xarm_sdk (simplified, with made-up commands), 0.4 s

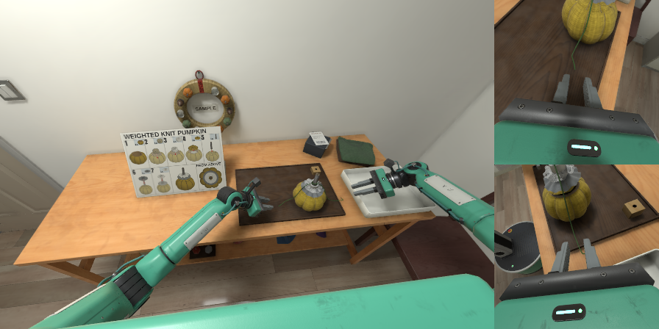R 545 -522 103, 18 76 -62, 97 -23 0, 26. L 539 -145 68, 19 -75 -64, -97 -23 -1, 26. Base. Camera 135 -12 762, 68 -7 -73, -11 -99 0
right.set_servo_cartesian([545.1, -521.9, 103.4, 179.8, -51.8, 76.9])
right.set_gripper_position(200)
left.set_servo_cartesian([538.8, -144.7, 67.8, -179.0, -50.5, -77.2])
left.set_gripper_position(199)
base.move(0.0, 0.0, 0.0)

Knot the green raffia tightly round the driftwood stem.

right.set_servo_cartesian([531.5, -551.1, 142.6, 180.1, -55.5, 72.5])
left.set_servo_cartesian([524.7, -118.1, 107.3, -179.1, -54.3, -73.0])
base.move(0.1, 0.2, 0.0)
